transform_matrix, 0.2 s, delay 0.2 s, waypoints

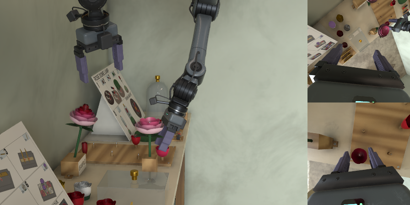R 237 -268 67, 39 13 -91, 31 -95 0, 56. L 351 106 382, 0 -32 -95, -72 -66 23, 94. Base. Camera 65 1270 565, 12 -97 -22, -99 -13 0
right matrix: 0.869 0.310 0.386 0.237 0.281 -0.951 0.130 -0.268 0.407 -0.004 -0.913 0.067; gripper: 0.056
left matrix: 0.695 -0.719 -0.002 0.351 -0.681 -0.658 -0.322 0.106 0.230 0.226 -0.947 0.382; gripper: 0.094
base: 0.000 0.000 0.000

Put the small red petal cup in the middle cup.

right matrix: 0.866 0.310 0.393 0.237 0.282 -0.951 0.130 -0.268 0.414 -0.001 -0.910 0.067; gripper: 0.041
